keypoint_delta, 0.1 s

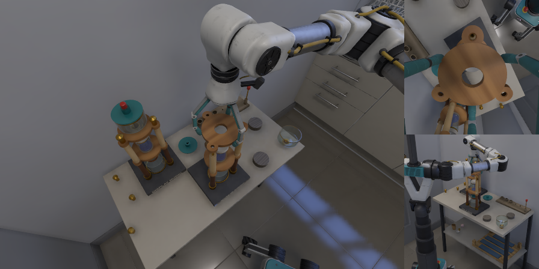R 37 478 338, 0 100 0, -40 0 -92, 108, tips 0 -59 199, 53 31 199, -53 32 200. Base. Camera 835, -3 83 56, 100 4 0

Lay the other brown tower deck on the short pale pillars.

R501504500494501487506501514t500518499i475485498m525485498 B500500500
